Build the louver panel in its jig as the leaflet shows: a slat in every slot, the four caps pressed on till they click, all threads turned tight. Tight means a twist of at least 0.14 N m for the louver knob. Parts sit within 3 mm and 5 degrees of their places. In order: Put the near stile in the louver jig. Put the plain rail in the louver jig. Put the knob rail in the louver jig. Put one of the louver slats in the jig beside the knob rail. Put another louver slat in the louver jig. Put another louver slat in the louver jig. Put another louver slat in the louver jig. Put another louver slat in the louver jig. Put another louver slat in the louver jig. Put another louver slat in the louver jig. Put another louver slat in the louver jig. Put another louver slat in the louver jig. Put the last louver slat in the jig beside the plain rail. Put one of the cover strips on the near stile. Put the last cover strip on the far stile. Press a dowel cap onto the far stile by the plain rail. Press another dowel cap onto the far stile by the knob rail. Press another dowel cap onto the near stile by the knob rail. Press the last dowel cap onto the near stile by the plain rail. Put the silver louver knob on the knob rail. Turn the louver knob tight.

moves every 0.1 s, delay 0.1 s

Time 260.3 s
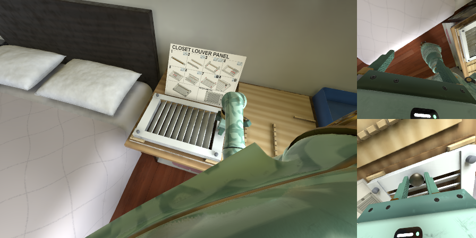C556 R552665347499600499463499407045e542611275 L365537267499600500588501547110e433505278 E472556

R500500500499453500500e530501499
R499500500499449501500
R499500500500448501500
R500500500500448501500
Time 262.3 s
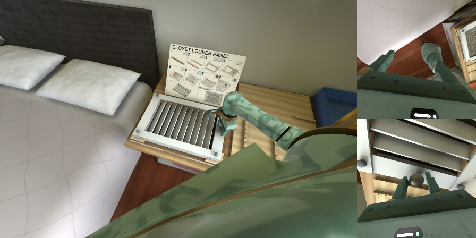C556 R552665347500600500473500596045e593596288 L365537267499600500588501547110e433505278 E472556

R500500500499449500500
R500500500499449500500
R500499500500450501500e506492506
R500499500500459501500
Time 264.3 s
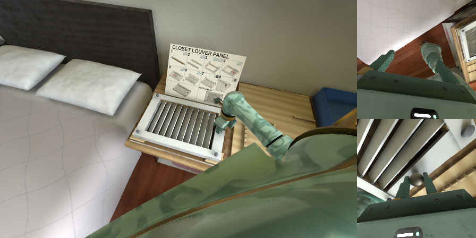C556 R552665347499600499582501557034e585602282 L365537267499600500588501547110e433505278 E472556

R501499500501552500500
R501499500501552499500
R501499500500552499500
R501499500500552499500
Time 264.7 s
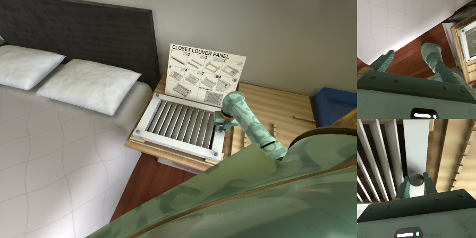C556 R552665347499600499598501482034e577606278 L365537267499600500588501547110e433505278 E472556

R501499500501552499500
R501499499501552499500
R501499499500552499500
R501499499500552499500
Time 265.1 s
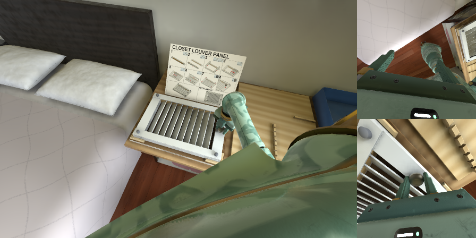C556 R552665347499600500556500417034e565610275 L365537267499600500588501547110e433505278 E472556

R501499499500552499500
R501499499500552499500
R501499499500550499500
R501499499500541500500e478498502
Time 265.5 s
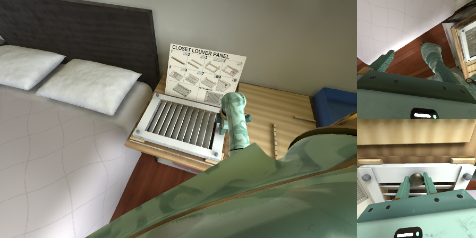C556 R552665347499600499481499402034e549611274 L365537267499600500588501547110e433505278 E472556

R501499499500529500500
R502499499500516500500
hold
hold
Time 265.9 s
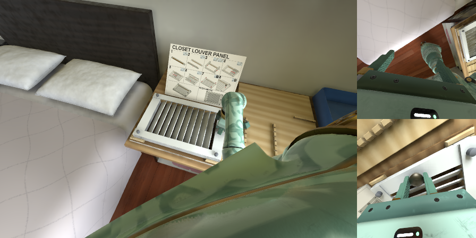C556 R552665347499600499447498415034e542611275 L365537267499600500588501547110e433505278 E472556

hold
R501499499500488499511
R501499499500476500500
R500499500500463501500
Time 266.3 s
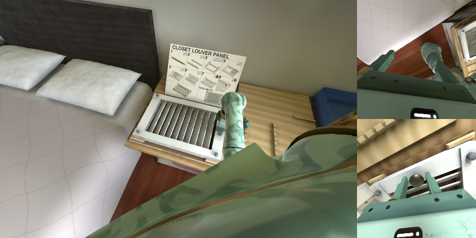C556 R552665347500600499457499410045e543611275 L365537267499600500588501547110e433505278 E472556

R500500501500453501500e531502498
R499500501500449500500
R499500500500449501500
R500500499499449501500
